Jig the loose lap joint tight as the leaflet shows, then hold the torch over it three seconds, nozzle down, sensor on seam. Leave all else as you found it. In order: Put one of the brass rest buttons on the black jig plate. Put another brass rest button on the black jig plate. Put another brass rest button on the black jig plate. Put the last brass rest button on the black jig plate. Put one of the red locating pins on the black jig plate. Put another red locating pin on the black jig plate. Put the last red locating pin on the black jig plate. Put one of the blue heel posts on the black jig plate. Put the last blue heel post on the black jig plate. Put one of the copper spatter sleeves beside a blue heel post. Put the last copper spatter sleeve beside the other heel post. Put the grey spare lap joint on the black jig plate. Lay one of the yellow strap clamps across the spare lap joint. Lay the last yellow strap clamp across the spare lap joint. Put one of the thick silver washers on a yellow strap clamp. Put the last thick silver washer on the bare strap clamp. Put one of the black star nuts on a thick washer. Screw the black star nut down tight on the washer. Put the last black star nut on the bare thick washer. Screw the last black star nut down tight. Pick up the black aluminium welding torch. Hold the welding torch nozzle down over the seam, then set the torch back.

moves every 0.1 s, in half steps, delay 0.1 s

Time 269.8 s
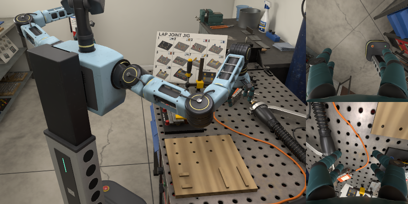C532 R587653496514598510404516477069t519457631i519543631m481543631r481458631e536626434 L394644635500600500582500442112t519566631i519434631m481434631r481566631e336599588

R491498442498510502500 B501498520
R493498444500510500500 B501498519
R492500446500510500500e479532485 B501498519
R492500446498510500500e479534487 B501499518
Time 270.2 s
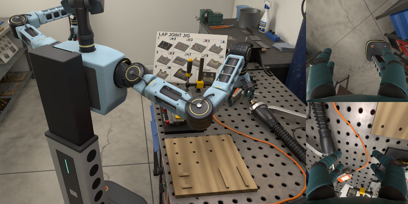C532 R588653496514599509404516477069t519457631i519543631m481543631r481458631e536631437 L387644633500600500585500447112t519566631i519434631m481434631r481566631e332599583

R492500450498508500500e481526487 B501499517
R492500452498508500500e481522487 B501498516
R492500454500508500500 B501498516
R494500456500508500500 B500499515
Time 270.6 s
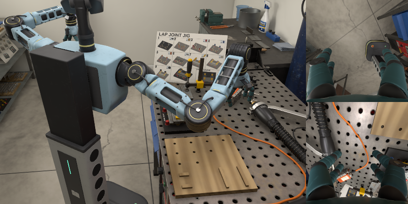C532 R587653496514599509404516477069t519457631i519543631m481543631r481458631e536637440 L381644631500600500588500452112t519566631i519434631m481434631r481566631e328599578

R494498458500508500500 B500499514
R494498460498508502500 B501499513
R496498464 B501499512
R495500468498506500500e485502483 B500499511
